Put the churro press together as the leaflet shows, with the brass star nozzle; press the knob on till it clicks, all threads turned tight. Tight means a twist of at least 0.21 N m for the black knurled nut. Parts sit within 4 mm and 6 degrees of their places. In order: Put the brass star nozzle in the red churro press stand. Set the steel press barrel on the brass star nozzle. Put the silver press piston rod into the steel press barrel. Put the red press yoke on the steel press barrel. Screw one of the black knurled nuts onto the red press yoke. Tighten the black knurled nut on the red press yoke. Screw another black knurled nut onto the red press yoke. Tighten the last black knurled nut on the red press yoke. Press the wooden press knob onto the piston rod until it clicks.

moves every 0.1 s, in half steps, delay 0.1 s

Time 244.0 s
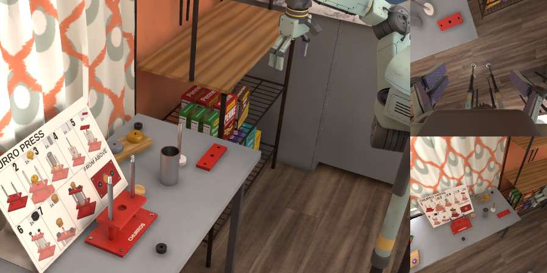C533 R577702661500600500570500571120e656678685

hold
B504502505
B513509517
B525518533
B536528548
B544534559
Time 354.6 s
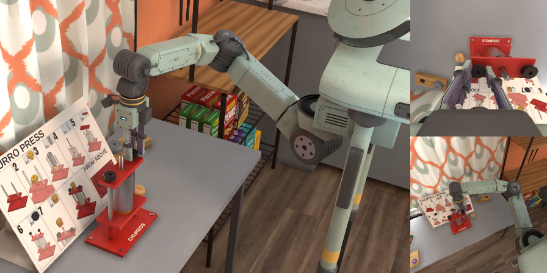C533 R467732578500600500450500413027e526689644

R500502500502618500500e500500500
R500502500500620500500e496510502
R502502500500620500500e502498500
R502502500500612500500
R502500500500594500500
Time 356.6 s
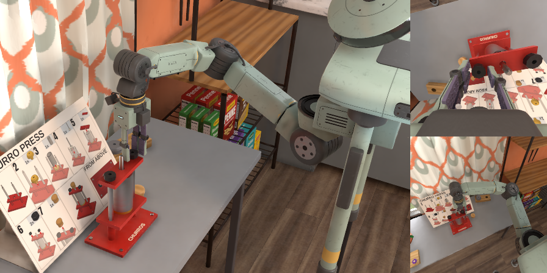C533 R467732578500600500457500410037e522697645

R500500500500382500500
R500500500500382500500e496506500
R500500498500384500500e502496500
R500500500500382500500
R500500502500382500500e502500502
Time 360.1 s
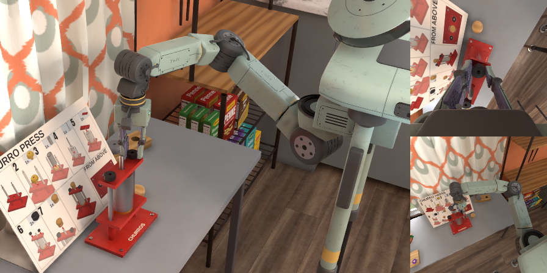C533 R467732578499600500597501476027e526689644

R500500500498618500500e502494498
R500500500498620500500e500500500
R500500500500618500500e500500500
R500500500500618500500e496506502
R500500500498618500500e498502500
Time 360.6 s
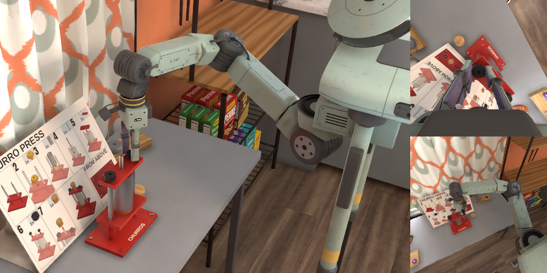C533 R467733578500600501529501404027e526688644

R500500500500620500500e498506502
R500500500500618500500
R500500500500616500500e500502502
R500500500500616502500e502498500
R500500500500620502500e498510504
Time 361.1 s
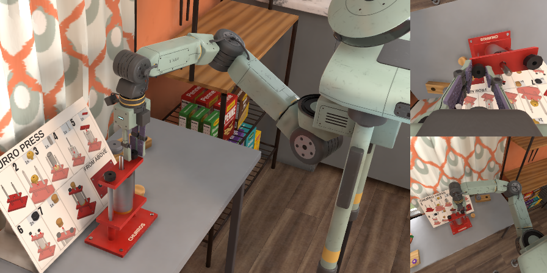C533 R467733578501600500432501427027e526688644

R500500500500618500500
R500500500500620500500e508484499
R500500500500616500500e504494500
R500500500500596500500e500504502
R500500500500568500500
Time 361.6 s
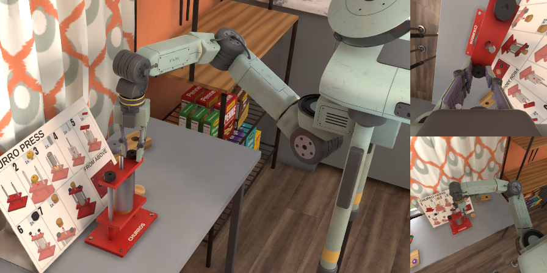C533 R467733578501600500402501520027e526687644

R500500500500536500500
hold
hold
R500500500500500500500
R500500500500496500510
R500500500500478500500
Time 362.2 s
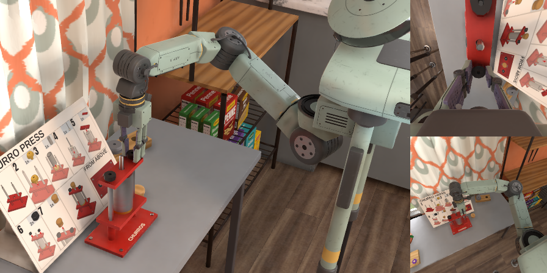C533 R467733578500600500409500541027e527687644

R500500500500454500500
R500500500500426500500
R500502500500404500500
R500502500500392500500
R500500500500392500500e483536504
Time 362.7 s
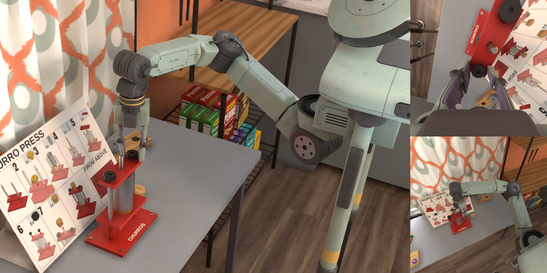C533 R467733578500600500400500494037e525690644

R500500500500392500500
R500500500500390500500
R500500500500390500500e494512499
R500500500500392500500e500502500
R500500500500390500500
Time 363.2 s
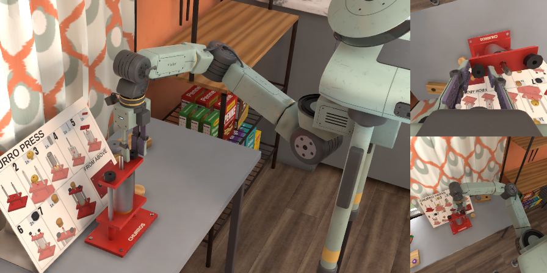C533 R467733578500600500447500415037e522697645

R500500500500392500500e500502500
R500500500500392500500e502496500
R500500500500392500500
R500500500500390500500e504496502
R500502500500390500500
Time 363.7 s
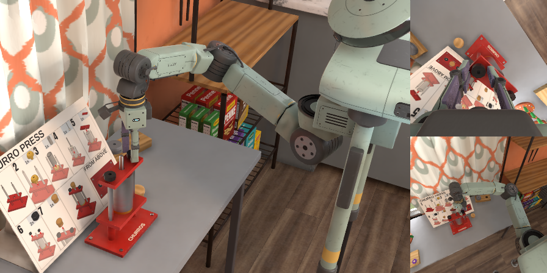C533 R467733578500600500539500408037e521698645

R500500500500392500500e502500502
R500500498500390500500e504494500
R500500500500390500500
R502498500500390500500e498508502
R500500500500392500500e502498502
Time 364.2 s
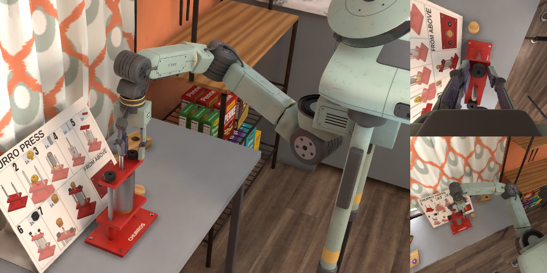C533 R467733578500600500598500481037e522698645

R500500500500390500500
R500500500500390500500e502496500
R498502500500392500500e502496500
R500500502500392500500
R500500500500394500500e502496500
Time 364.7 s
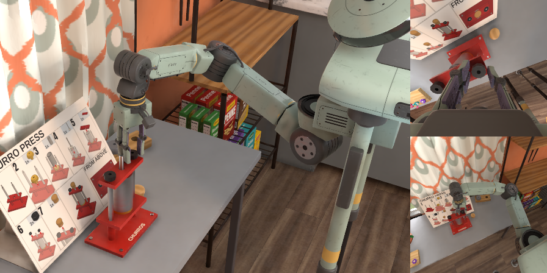C533 R467733578500600500572500569037e522697645

R500500500500410500500
R500498500500438500480e502494498
R500500498500486500500
R500500500500532500500
R500500500500572500500
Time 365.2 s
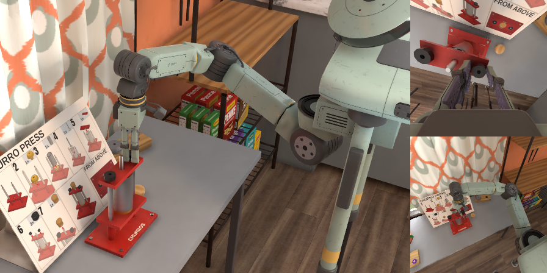C533 R467733578500600500518500598030e522697645

R500500498500594500500
R500500498500608500500
R500500498500606500500
R500500500500608500500
R500500500500608500500e504490498
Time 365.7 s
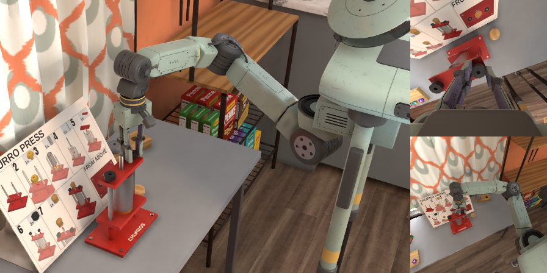C533 R467733578500600500583500556027e525691645

R500500500500606500500
R500500500500608500500e498502500
R500500500500610500500e498502500
R500500500500608500500e500500500
R500500500500608500500e498502500
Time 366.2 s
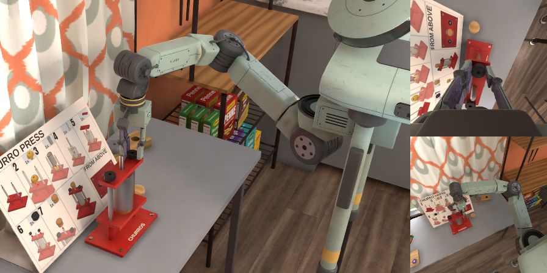C533 R467733578500600500594500466027e526689644

R500500500500606500500
R500500500500608500500e498504500
R500500500500610500500e500500500
R500500500500608500500e498504500
R500500500500608500500e500500500
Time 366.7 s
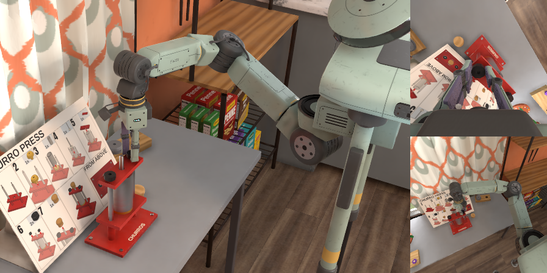C533 R467733578500600500527500404027e526689644

R500500500500608500500e500498500
R500500500500606500500e498502500
R500500500500586500500
R500500500500568500500
R502500500500556500500e502496500
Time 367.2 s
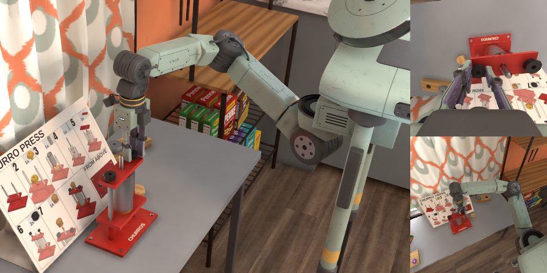C533 R467733578500600500442500419027e526689644

R502500500500550500500e492516503
R500500500500550500500
R500500500500548500500
R502500500500532500500
R502500498500514500500
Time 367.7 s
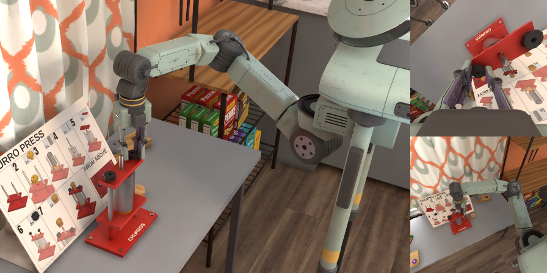C533 R467733578500600500412500453027e526688644

R502500498
hold
R502500498500504500500
R502500498500520500500e498500498
R502500498500538498500e496510502
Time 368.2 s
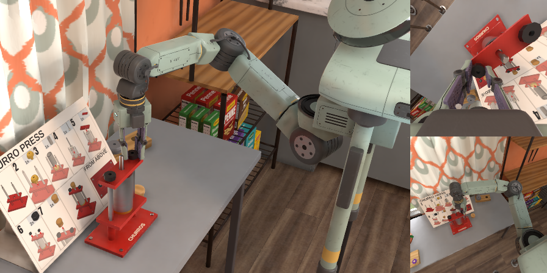C533 R467733578500600500409500459027e526688644

R502500498500548498500e490518501
R502500496498548500500
R502500496498532500500
hold
R500500496
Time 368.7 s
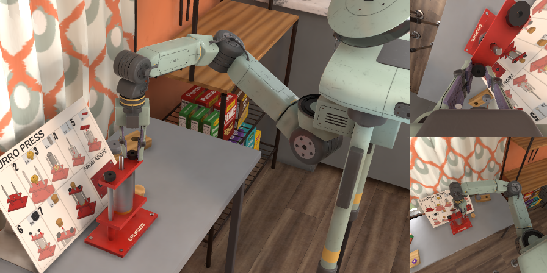C533 R467733578500600500400500491027e526689644

hold
R500500500500500500500
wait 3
R500500498500500500511
hold
hold
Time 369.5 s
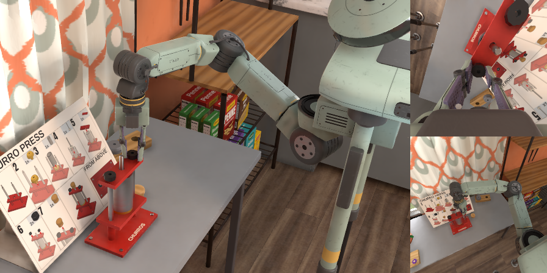C533 R467733578500600500400500492028e526689644

hold
hold
hold
R500470500500502500500
R500444498
R502436504500498500500
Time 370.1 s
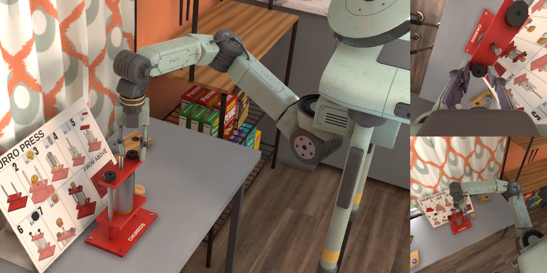C533 R467731578500600500400500493038e526688644

R502452518500494500524
R500480548500488500500
R501508577500486500500
R503530593500484500500
R503542591500484500500
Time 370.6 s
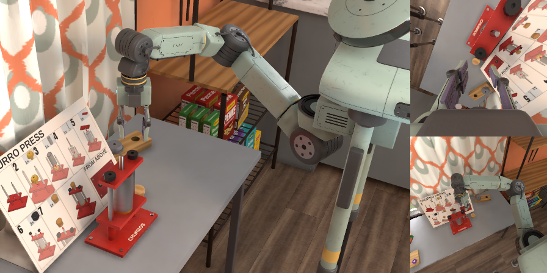C533 R467722587500600500401500486050e530686647

R504552569500482500500e522542549
R501564540500482498500
R500582516500484498500
R499602506502484500500
R500612500500486500500
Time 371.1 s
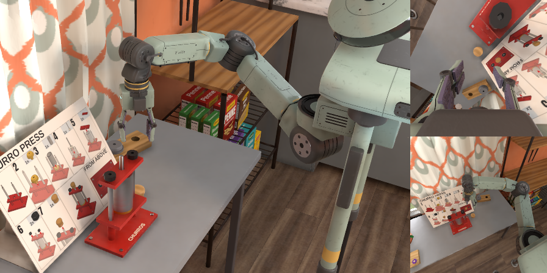C533 R468737602501600500404500471062e535696658

R500614498500490500500
R500610500500494500500
R500602500e495554511
R500580500
R502558500
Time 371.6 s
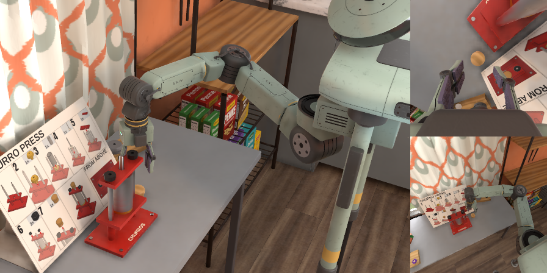C533 R468765602501600500407501463062e534709662

R502528500
hold
hold
hold
hold
R502524500500500500492
